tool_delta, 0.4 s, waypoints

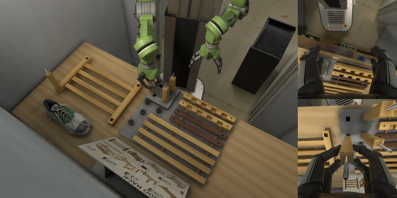R -35 859 566, 1 100 -1, 83 -1 -55, 18, tips 18 -17 146, 18 17 146, -18 6 142, -18 -6 142. L 254 885 689, 0 100 0, 96 0 -29, 126, tips 18 74 147, 18 -74 147, -18 -74 147, -18 74 147. Base. Camera 1024, -4 87 49, 100 4 0

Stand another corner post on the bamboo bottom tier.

R473420491500500500486t500512495i500481493m500493497r500506497 L500500500500500500500 B500500500
